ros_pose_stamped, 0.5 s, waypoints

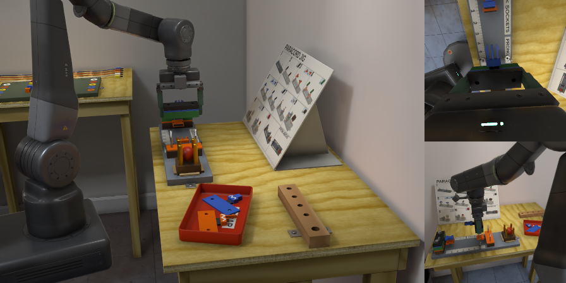R 447 111 953, 0 0 -100, 97 -26 0, 99. Base. Camera -15 -1214 1395, 36 86 -36, 92 -40 -2
pose: {position: {x: 0.4469, y: 0.1111, z: 0.9530}, orientation: {x: -0.794, y: -0.608, z: 0.000, w: 0.000}}
gripper: {position: 0.0995}
base: {forward: 0.0000, left: 0.0000, turn_left: 0.000}

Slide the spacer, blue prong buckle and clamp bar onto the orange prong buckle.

pose: {position: {x: 0.4338, y: 0.0620, z: 0.9357}, orientation: {x: -0.794, y: -0.607, z: 0.002, w: -0.001}}
gripper: {position: 0.0892}
